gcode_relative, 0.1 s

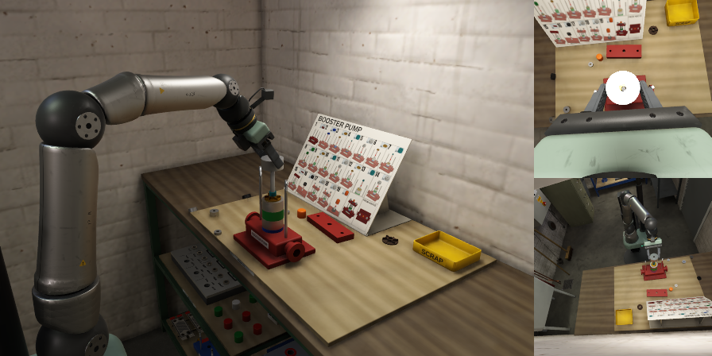R 561 177 264, 57 0 -82, 1 -100 1, 57. Base. Camera 27 -688 597, 48 80 -35, 85 -52 -1

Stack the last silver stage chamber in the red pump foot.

G91 G1 X0.1 Y0.0 Z-4.5 A0.0 B0.0 C0.0 S51.5
